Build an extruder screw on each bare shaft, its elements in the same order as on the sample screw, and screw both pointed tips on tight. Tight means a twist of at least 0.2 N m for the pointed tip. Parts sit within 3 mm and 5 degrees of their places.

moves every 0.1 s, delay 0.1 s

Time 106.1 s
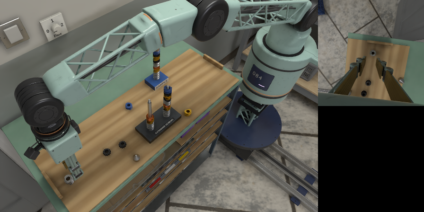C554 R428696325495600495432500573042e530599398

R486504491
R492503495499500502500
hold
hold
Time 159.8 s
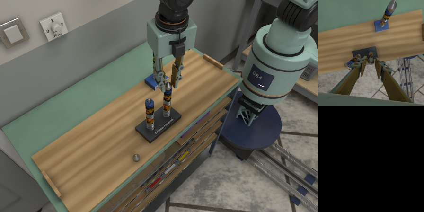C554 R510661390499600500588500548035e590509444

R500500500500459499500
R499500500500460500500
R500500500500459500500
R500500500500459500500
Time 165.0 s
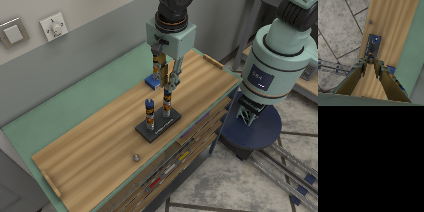C554 R510661390500600500429500571026e590509444

R501499500500541500500
R500499500500541499500
R500499500500541499500
R501499500500541500500
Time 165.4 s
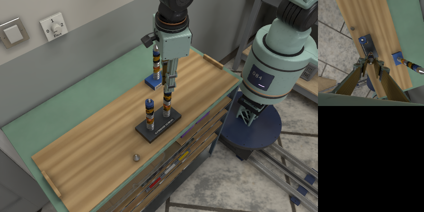C554 R510661390500600500483500598026e590509444

R501499500500541500500
R501499500500540500500
R500499500500541500500
R500499500500541500490
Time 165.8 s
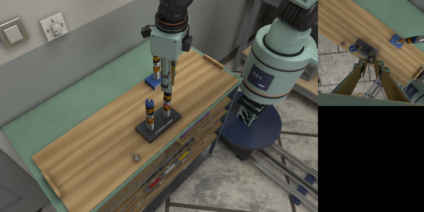C554 R510661390500600500542500591026e590509444

R500499500500541500500
R500499500500540500500
R500499500500541500500
R500499500500541500500
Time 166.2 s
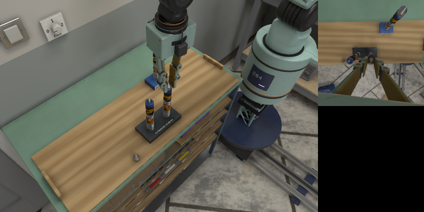C554 R510661390500600500586500551025e590509444

R500499500500541500500
R500499500500541500500
R500499500500541500500
R500499500500541500500
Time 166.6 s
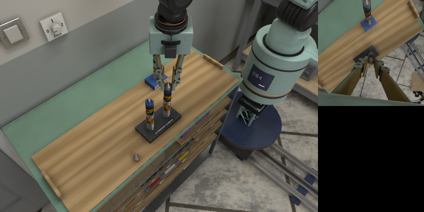C554 R510661390500600500600500492025e590509443

R500499500500540500500
R500499500500532501500
R500499500500516501500
hold
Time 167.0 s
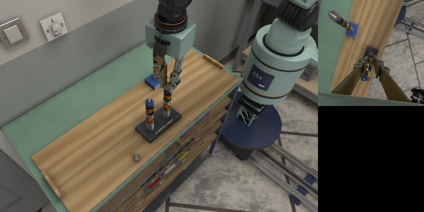C554 R510661390500600500580500440025e590509444

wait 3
R500498500
hold
hold
R500498500500500500510
hold
hold
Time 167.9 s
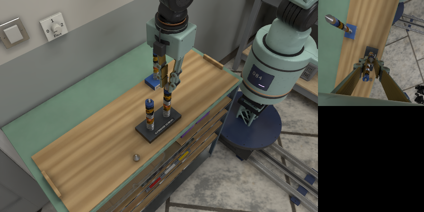C554 R510661390500600500578500437025e590509444

hold
R500501500500491500500
R500501500500475499500
R500501500500463499500
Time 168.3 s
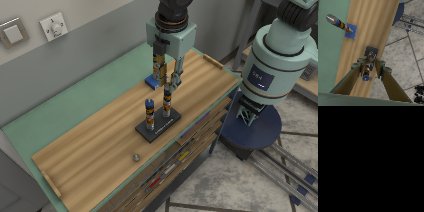C554 R510661390500600500581500441036e590509444

R500501500500459500500
R501500501500458500500
R500499500500459500500
R499500500500459500500
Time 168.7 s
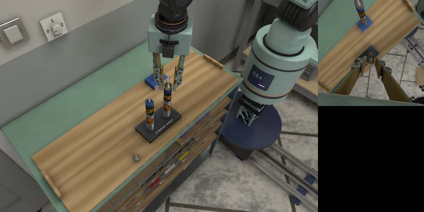C554 R510661390500600500600500495036e590509444

R500500500500459500500
R500500500500459500500
R500500500500459500500
R500500500500459500500
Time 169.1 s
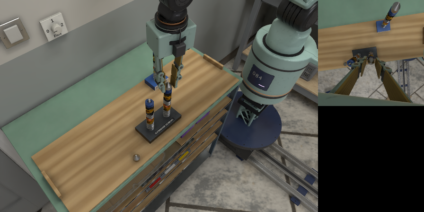C554 R510661390500600500585500553036e590509444

R500500500500459500500
R500500500500460500500
R500500500500460500500
R500500500500459500500
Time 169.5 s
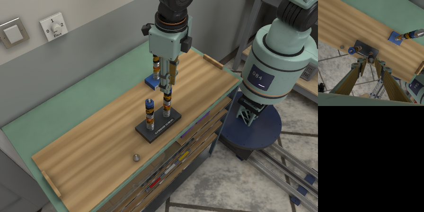C554 R510661390500600500539500592036e590509444

R500500500500459500500
R500500500500459500500
R500500500500459500500
R500500500500459500500
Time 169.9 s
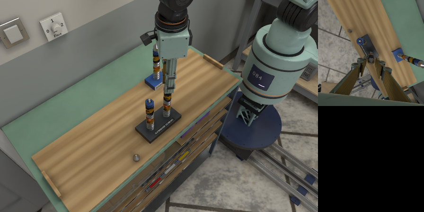C554 R510661390500600500479500598036e590509444

R500500500500459500500
R500500500500460500500
R500500500500460500500
R500500500500459500500
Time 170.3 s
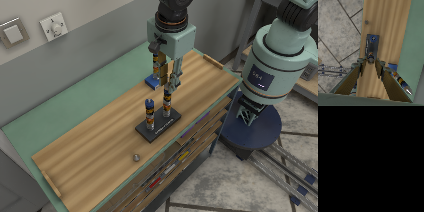C554 R510661390500600500427500569036e590509444

R500500500500459500500
R500500500500459500500
R500500500500459500500
R500500500500460500500
